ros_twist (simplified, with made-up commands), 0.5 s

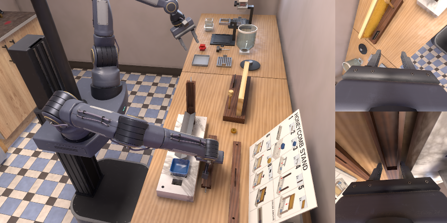R 622 -79 19, 0 49 -87, -100 -1 0, 52. L 458 379 338, 40 9 -91, -78 -49 -39, 58. Base. Camera 671 -834 981, -22 72 -66, 97 23 -6

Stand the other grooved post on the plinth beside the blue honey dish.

right_twist: {linear: {x: -0.001, y: 0.001, z: -0.001}, angular: {x: 0.00, y: 0.00, z: 0.00}}
right_gripper: {position: 0.035}
left_twist: {linear: {x: 0.000, y: 0.000, z: 0.000}, angular: {x: 0.00, y: 0.00, z: 0.00}}
left_gripper: {position: 0.058}
cmd_vel: {linear: {x: 0.000, y: 0.000}, angular: {z: 0.000}}
